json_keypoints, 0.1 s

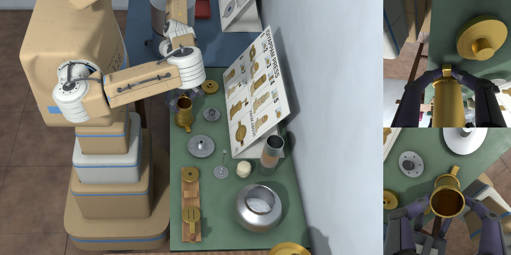R 313 -11 101, 0 0 -100, -76 -65 0, 54, tips 0 -35 146, 0 35 146. L 296 39 15, 15 -49 -86, 95 30 0, 12, tips 0 15 145, 0 -14 146. Base. Camera 277 -942 1219, 4 59 -80, 100 -3 3
{"right": {"points": [312.7, -11.4, 220.7, 340.7, 12.5, 100.7, 284.5, -35.4, 100.8], "thumb": [0.0, -35.4, 145.6], "index": [0.0, 35.0, 146.4]}, "left": {"points": [277.6, 97.3, 118.4, 311.4, 43.5, 15.4, 280.9, 33.9, 15.3], "thumb": [0.0, 14.6, 145.2], "index": [0.0, -14.0, 145.8]}, "base": [0.0, 0.0, 0.000]}

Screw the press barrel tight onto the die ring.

{"right": {"points": [313.3, -11.4, 221.5, 341.9, -4.6, 101.4, 284.3, -18.3, 101.5], "thumb": [0.0, -21.6, 143.6], "index": [0.0, 14.0, 141.1]}, "left": {"points": [277.5, 97.2, 117.4, 305.4, 41.7, 14.2, 286.2, 35.7, 14.2], "thumb": [0.0, -1.1, 138.3], "index": [0.0, 9.2, 134.6]}, "base": [0.2, 0.1, 0.000]}
